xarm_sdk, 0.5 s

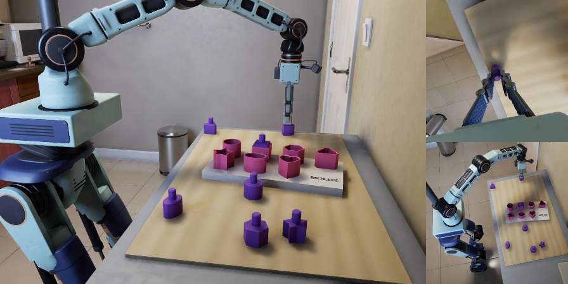R 601 350 927, 0 0 -100, -5 -100 0, 19. Base. Camera 592 -857 1251, -19 93 -33, 98 20 -1
arm.set_servo_cartesian([601.0, 350.2, 927.5, -179.9, -0.1, -2.7])
arm.set_gripper_position(118)
base.move(0.0, 0.0, 0.0)

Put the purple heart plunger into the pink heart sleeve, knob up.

arm.set_servo_cartesian([601.1, 349.7, 934.4, -179.9, -0.1, -2.7])
arm.set_gripper_position(0)
base.move(-0.1, 0.0, 0.0)
